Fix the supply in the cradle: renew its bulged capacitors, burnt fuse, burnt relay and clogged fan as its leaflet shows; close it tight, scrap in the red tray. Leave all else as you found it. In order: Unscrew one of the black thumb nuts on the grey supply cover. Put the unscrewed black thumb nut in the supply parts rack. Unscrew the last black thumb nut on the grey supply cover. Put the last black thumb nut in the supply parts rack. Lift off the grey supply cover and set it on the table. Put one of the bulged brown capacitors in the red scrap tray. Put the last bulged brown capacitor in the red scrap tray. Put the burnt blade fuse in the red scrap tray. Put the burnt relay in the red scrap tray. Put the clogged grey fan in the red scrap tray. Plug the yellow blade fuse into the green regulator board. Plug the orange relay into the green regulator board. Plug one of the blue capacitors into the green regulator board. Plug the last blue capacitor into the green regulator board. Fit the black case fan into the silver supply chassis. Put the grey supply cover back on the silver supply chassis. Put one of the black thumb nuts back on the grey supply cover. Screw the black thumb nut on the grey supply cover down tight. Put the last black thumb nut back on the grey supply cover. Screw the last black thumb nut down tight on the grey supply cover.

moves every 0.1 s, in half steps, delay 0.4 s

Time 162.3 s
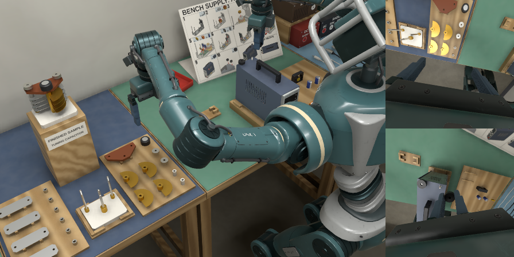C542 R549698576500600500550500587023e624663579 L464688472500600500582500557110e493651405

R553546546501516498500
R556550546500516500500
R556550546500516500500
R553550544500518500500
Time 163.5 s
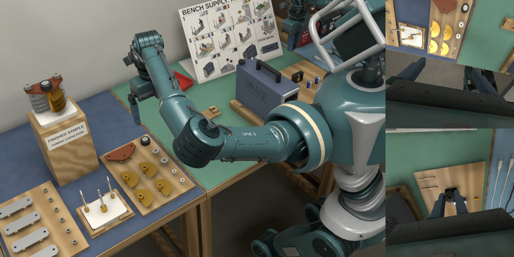C542 R586724607500600500579500561023e658678584 L464688472500600500582500557110e493650405

R512552508
R509542508
R507534507
R507524505
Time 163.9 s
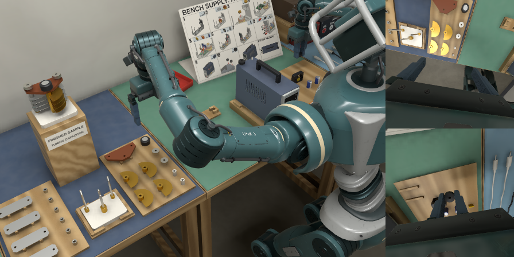C542 R593738612500600499582500557023e662684584 L464688472500600500582500557110e493650405

R503512502
hold
hold
hold
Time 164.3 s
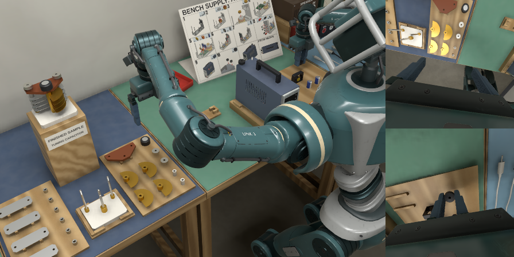C542 R595747614500600500582500557023e663687583 L464688472500600500582500557110e493650405

R498502499
R498506499
R497510501
R499512502
R499514502
R500512500
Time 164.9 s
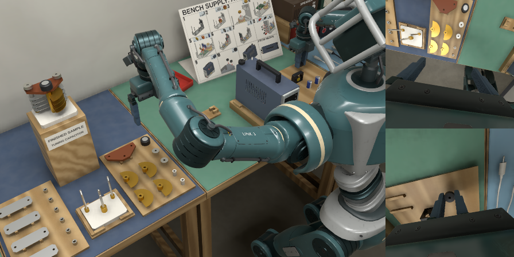C542 R595748614500600500582500557023e663687583 L464688472500600500582500557110e493650405

R500508500
R500506500
R500506500
R500506500
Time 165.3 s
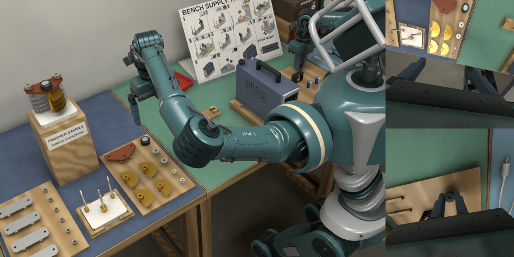C542 R595751614500600500582500557023e663688584 L464688472500600500582500557110e493650405

hold
R500504500
hold
hold
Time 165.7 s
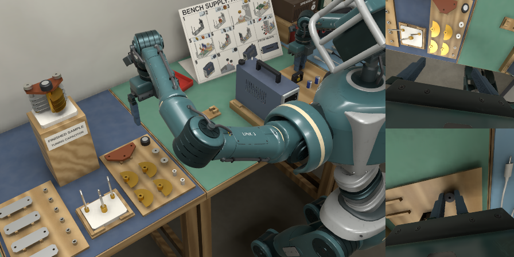C542 R595752614500600500582500557023e663689584 L464688472500600500582500557110e493650405

R499502502
R499504502
R502506501
R500500500
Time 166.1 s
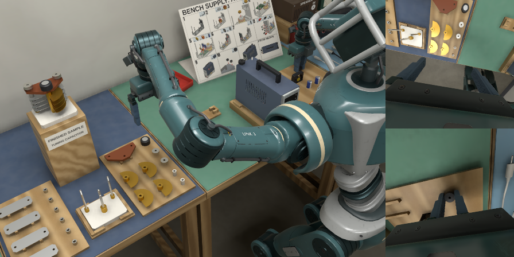C542 R595753614500600500582500557023e663689584 L464688472500600500582500557110e493650405

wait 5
R502500501500500500514
R502500501500502500512
hold
hold
hold
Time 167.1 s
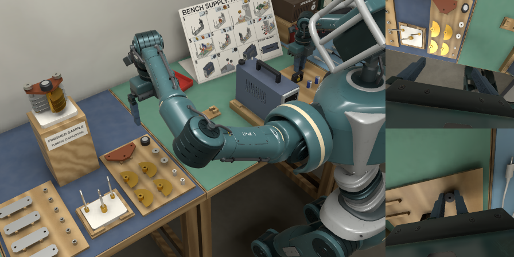C542 R595753614500600500582500557023e663689584 L464688472500600500582500557110e493650405

hold
R498488499e503504499
R498474499
R499460497
R497450498500502500500
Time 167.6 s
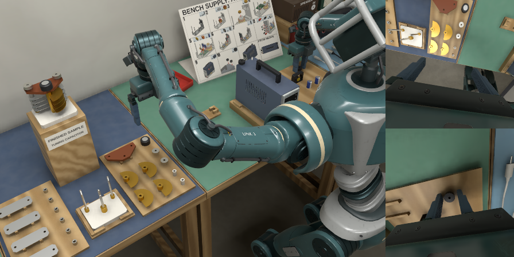C542 R595753615500600500583500556035e663689584 L464688472500600500582500557110e493650405

R492446494500510500500
R484442489500522500500
R476444481500530500500
R473446479500534500500
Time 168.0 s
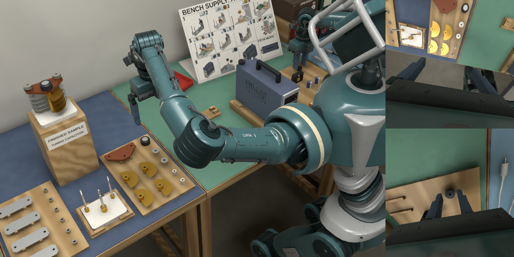C542 R595746614500600500583500556035e663688583 L464687472500600500582500557110e494651406

R473446479500536500500
R474448477500536500500
R474448477500536500500
R473450479500536500500
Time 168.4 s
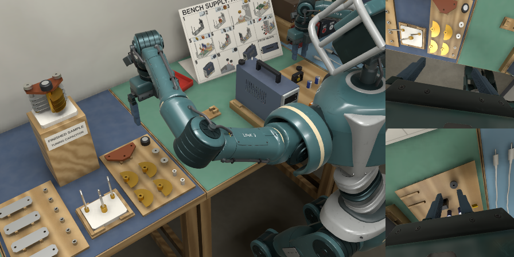C542 R591734611500600500591500541035e660683584 L464688472500600500582500557110e494651406

R474450482500536500500
R474450482500536500500e474470499
R473454479500536500500
R472458478500536500500
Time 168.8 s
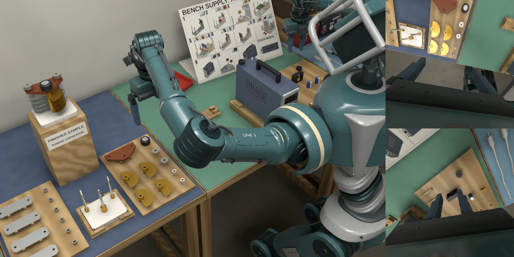C542 R585722606500600500599500514035e655678584 L464688472500600500582500557110e494651406

R469466474499536502500
R469472471500536500500
R469476471500536500500
R466480472500536500500
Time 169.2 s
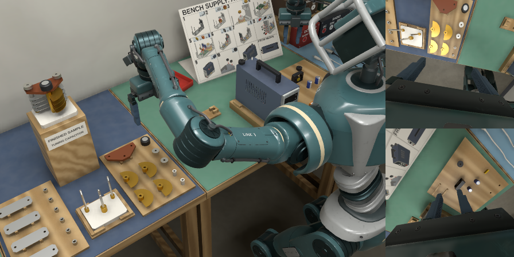C542 R579712602500600501599500486035e649672584 L464688472500600500582500557110e493651406

R465484473500536500500
R467484474499536502500
R468482473499536502500
R467482474500538500500e469478488
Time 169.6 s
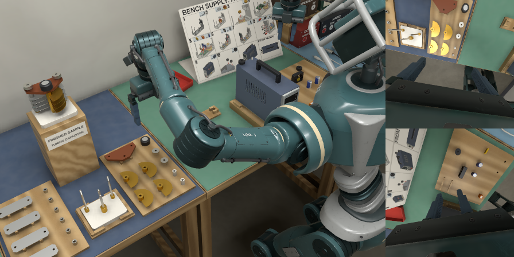C542 R572705596500600500591500460035e643669583 L464688472500600500582500557110e494651406

R467484474500538500500
R468482476500536500500
R469480474500536500500
R468480473500536500500
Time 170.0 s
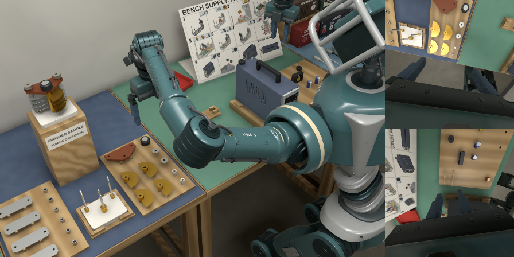C542 R564702590500600500577500436035e636665582 L464688472500600500582500557110e494651406

R466484472500536500500
R464490471500536500500
R464494471500536500500
R463498472500536500500
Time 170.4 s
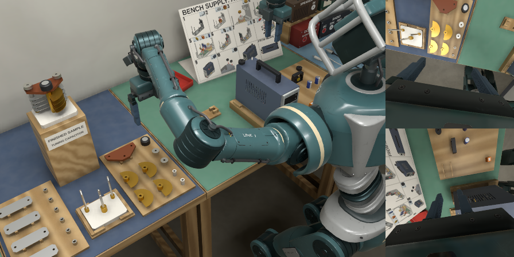C542 R557697585500600500555500417035e629661579 L464688472500600500582500557110e494651406

R463500472500536500500
R464500471500536500500
R464500471501536503500
R466500472501536503500
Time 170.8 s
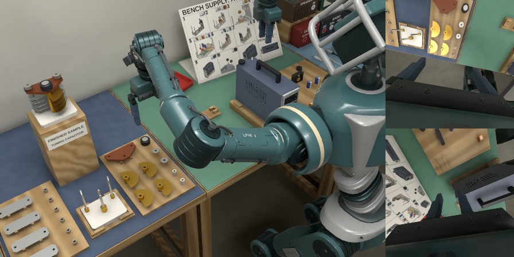C542 R549695578500600500530500405035e621659576 L464688472500600500582500557110e494651406

R466500472500536500500
R463502469500536500500
R461502468500536500500
R464500468500534500500
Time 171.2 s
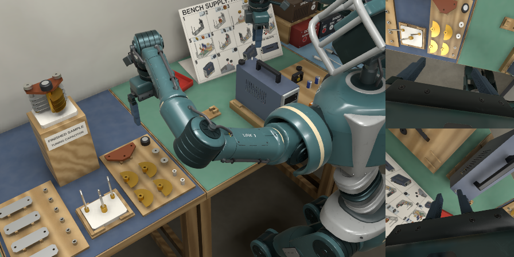C542 R541695572500600500503500400035e614657572 L464688472500600500582500557110e494651406

R471506475500530500500
R480516486500526500500
R491522496500520500500
R498524499500512500500
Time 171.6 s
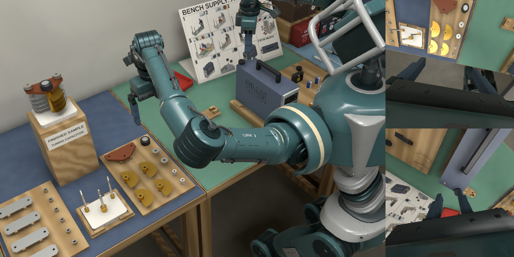C542 R533696565500600500475500403035e606656567 L464688472500600500582500557110e494651406

R500514500500506500500
hold
hold
R500502500
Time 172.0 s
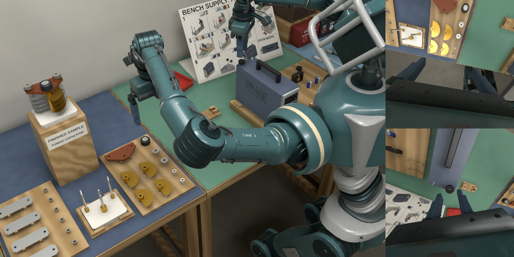C542 R530699562500600500458500409035e604658566 L464688472500600500582500557110e494651406

R500506500
R500510500
R500512500
R500512500
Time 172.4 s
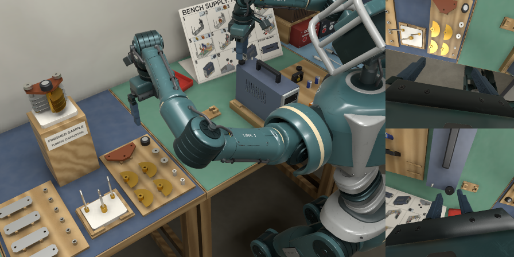C542 R530700562500600500457500410035e604658566 L464688472500600500582500557110e494651406

R500512500501500503500
R500510500
R502510501500500500500
R500512500
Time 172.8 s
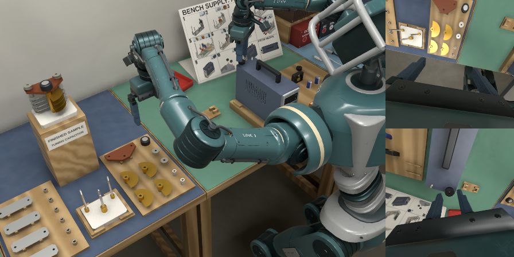C542 R530703562501600500457500410035e604659567 L464688472500600500582500557110e494651406

R500512500
R500512500
R502512501
R501510503
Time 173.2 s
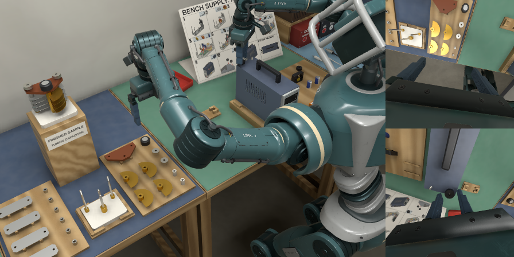C542 R530705562500600500457500410035e604660568 L464688472500600500582500557110e494651406

R499508502
R500504500
hold
hold
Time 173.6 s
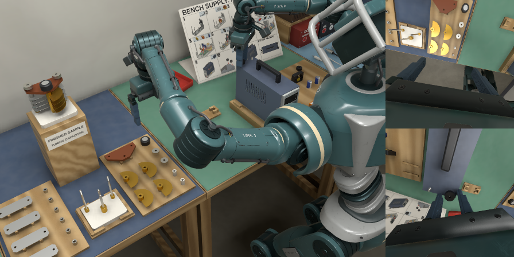C542 R530708563500600500457500410035e605661569 L464688472500600500582500557110e494651406

hold
R500500500500500500496
hold
R500500500500500500496
hold
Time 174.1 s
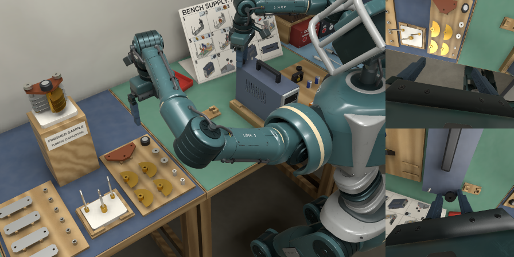C542 R530708563500600500457500410035e605661569 L464688472500600500582500557110e494651406

R500500500500500500496
hold
R501500503500500500496
hold
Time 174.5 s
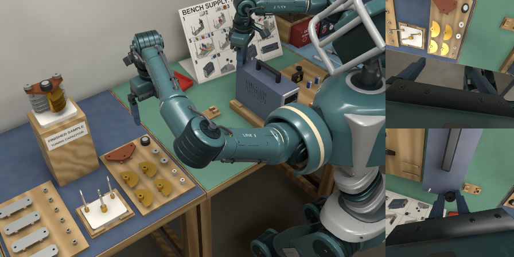C542 R530708563500600500457500410027e605661569 L464688472500600500582500557110e494651406

R500500500500500500496
hold
R500500500500500500505
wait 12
R500500500500494500500
R500500500500482500500
R500500500500472500500
R500500500500468500500
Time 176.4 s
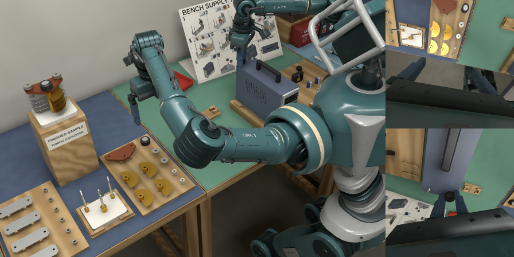C542 R530708562500600500457500410023e605661569 L464688472500600500582500557110e494651406

R500500500500468500500
R500500500500470500500
R500500500500470500500
R500500500500470500500
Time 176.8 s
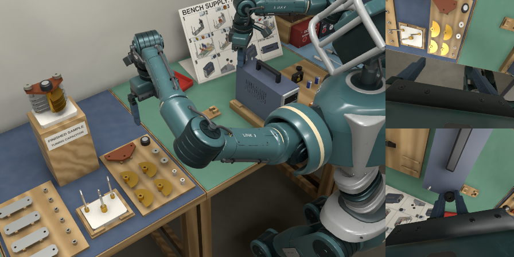C542 R530708562500600500474500404023e605662569 L464688472500600500582500557110e494651406

R500500500500468500500
R500500500500468500500
R499500502502470501500
R501500503502470501500
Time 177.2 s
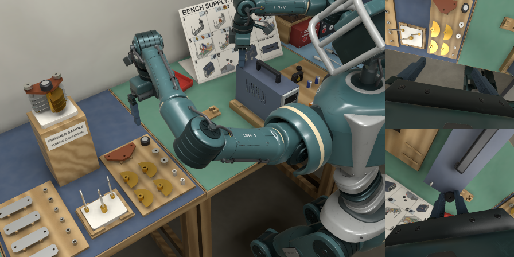C542 R530708562500600500496500400023e604663569 L464688472500600500582500557110e494651406

R501500503500470500500
R500500500500470500500
R500500500500470500500
R500500500500470500500
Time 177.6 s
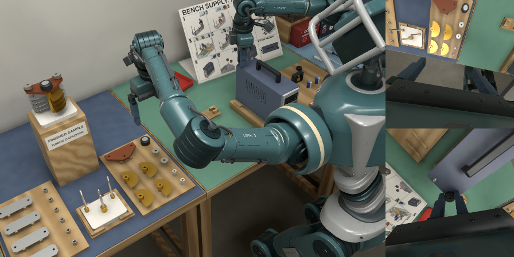C542 R530708562499600500520500402023e604664570 L464688472500600500582500557110e494651406

R500500500500470500500
R502500501500470500500
R502500501500476500500
R500500500500488500500
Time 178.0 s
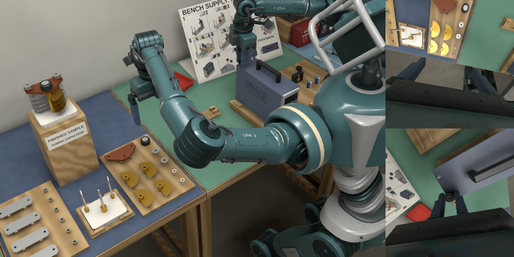C542 R530708562499600500542500409023e604665570 L464688472500600500582500557110e494651406

hold
hold
hold
R502500501502486501500
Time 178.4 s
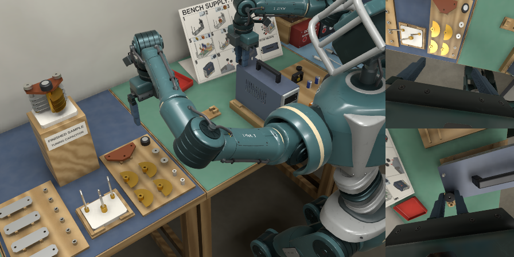C542 R530708562499600500556500417023e604665570 L464688472500600500582500557110e494651406

R502500501502456501500
R500500500501434498500
R500500500501428498500
R500500500500428500500
R500500500500426500500
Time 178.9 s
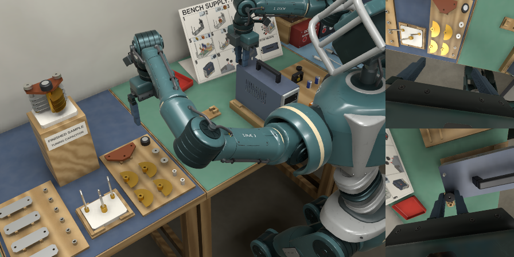C542 R530708562499600500564501423023e604666570 L464688472500600500582500557110e494651406

R500500500500426500500
R500500500500428500500
R500500500500428500500
R500500500500426500500
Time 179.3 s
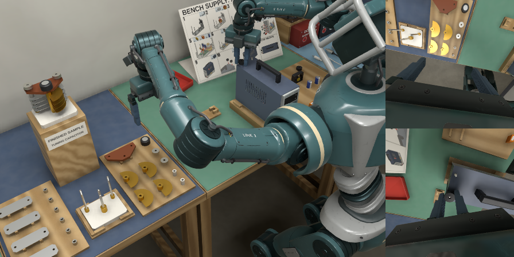C542 R530708562500600500594501467023e604667570 L464688472500600500582500557110e494651406

R500500500500426500500
R500500500500428500500
R500500500500428500500
R500500500502426501500
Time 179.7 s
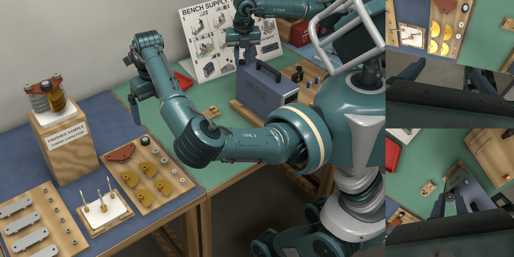C542 R530708562500600500598501522023e603669571 L464688472500600500582500557110e494651406

R500500500502426501500
R500500500500440500500
R500500500501470498500
hold
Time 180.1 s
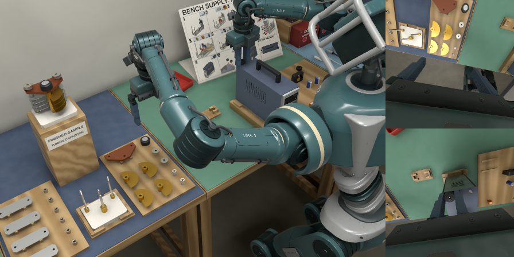C542 R530708562500600500571500570023e603670571 L464688472500600500582500557110e494651406

R500500500500500500500
hold
R500500500500500500500
R500498500
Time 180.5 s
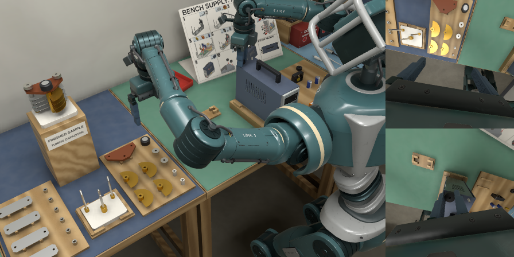C542 R530708562500600500543500590023e603671571 L464688472500600500582500557110e494651406

hold
hold
R500500500
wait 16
R500500500500500500515
R500500500500500500513
hold
hold
hold
hold
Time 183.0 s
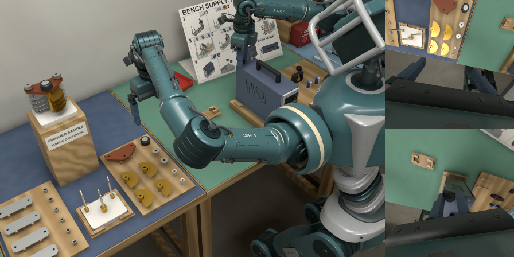C542 R530708562500600500543500590036e603671571 L464688472500600500582500557110e494651406

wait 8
R500500500500514500500
R500500500500538500500
R500500500500556500500
R500500500500560500500
R500500500500560500500
R500500500500562500500
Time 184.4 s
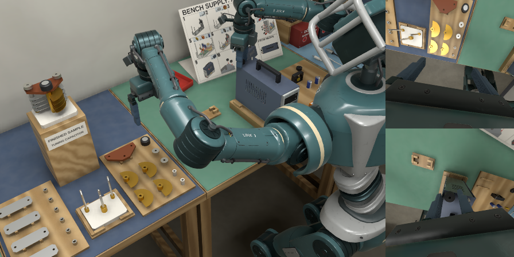C542 R530708562500600500550500587036e603670571 L464688472500600500582500557110e494651406

R500500500500562500500
R499500502499560502500
R499500502499560502500
R500500500500560500500
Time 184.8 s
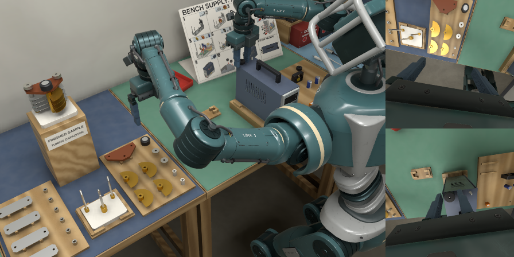C542 R530708562500600500583500555036e603670571 L464688472500600500582500557110e494651406

R501500498500560500500
R501500498500560500500
R500500500500560500500
R499500502500562500500
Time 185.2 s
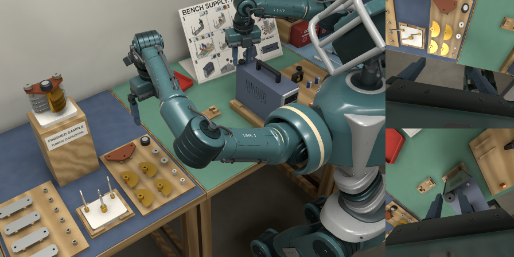C542 R530708562499600500599501512036e603669571 L464688472500600500582500557110e494651406

R500500500500562500500
R498500499499560502500
R498500499499560502500
R500500500500560500500
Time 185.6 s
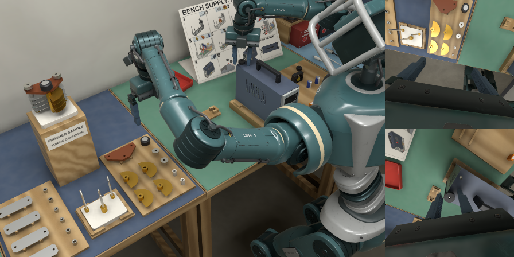C542 R530708562499600500594501466036e603668571 L464688472500600500582500557110e494651406

R500500500500560500500
R500500500500560500500
R502500501500560500500
R500500500500560500500
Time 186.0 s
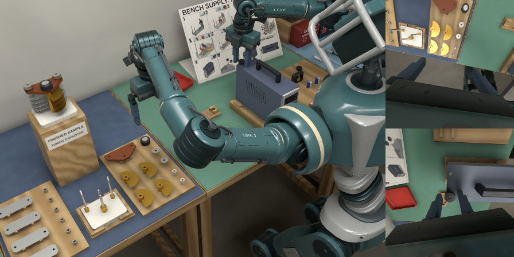C542 R530708562499600500569501428036e604667570 L464688472500600500582500557110e494651406

R500500500500562500500
R500500500500562500500
R500500500499560502500
R500500500499560502500
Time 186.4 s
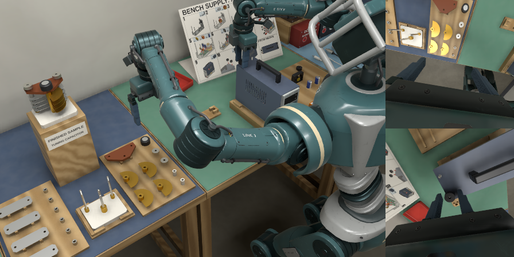C542 R530708562499600501529501404036e604666570 L464688472500600500582500557110e494651406

R500500500500560500500
R500500500500546500500
R501500498500522500500
hold
